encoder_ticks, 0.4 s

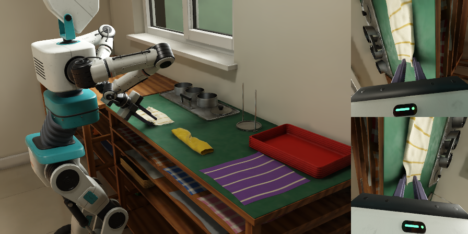R joints 99 15 -135 144 -152 95 53, 374 -123 25, 72 -2 -69, 69 -2 72, 24. L joints 102 13 -134 142 30 -91 51, 380 98 29, 72 -3 -70, -70 3 -72, 24. Torso joints 309. Base. Camera -401 -1705 702, 46 81 -35, 86 -51 -5
3178,2221,514,3688,322,3128,2655,24,3209,2191,528,3668,2390,1017,2631,24,309,0,0,2048

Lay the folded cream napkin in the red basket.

3217,2256,562,3683,414,3051,2598,24,3241,2227,561,3671,2460,1083,2584,24,309,0,0,2048
